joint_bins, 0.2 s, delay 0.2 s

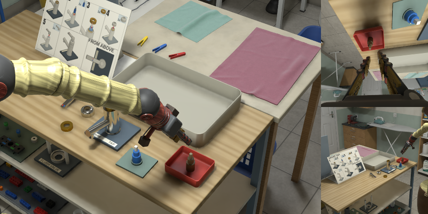R joints 18 -2 27 100 28 25 -43, 649 -144 151, 55 3 -83, -4 100 0, 28. Torso joints 74. Camera -201 -964 1299, 51 55 -66, 73 -69 -1

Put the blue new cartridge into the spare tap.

118 114 131 142 129 129 124 54 128
